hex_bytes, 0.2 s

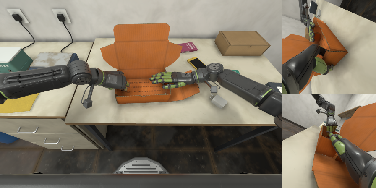R 129 507 367, -51 85 -13, -86 -49 13, 29, tips 55 104 74, 27 143 97, 4 154 102, -18 144 97, -40 123 85. L -103 485 375, -3 89 46, -100 -2 -2, 13, tips 16 -29 124, 23 -58 124, 6 -57 123, -10 -44 55, -22 -42 51. Base. Head 0 55. Camera 517, 0 82 57, 100 0 0

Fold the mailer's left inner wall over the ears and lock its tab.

800800800800800800B2180D7FB8088008008008008008008008008007FE7F38037EF8017F27F27F9809FFF800800800800800800800800800800800800800800800800800800800800
